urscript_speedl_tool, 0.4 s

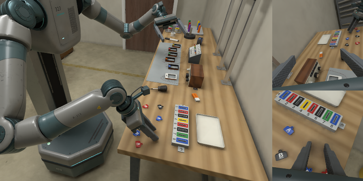R 83 534 445, 57 82 7, 12 0 -99, 36. L 225 310 957, 29 35 -89, -95 21 -23, 128. Camera 1284, 2 59 81, 100 -3 0

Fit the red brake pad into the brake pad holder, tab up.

speedl(in_tool([-0.064, 0.044, -0.062, -0.01, 0.00, 0.02]), a=5) # right
rq_move(183) # right
speedl(in_tool([0.000, 0.000, 0.000, 0.00, 0.00, 0.00]), a=5) # left
rq_move(0) # left
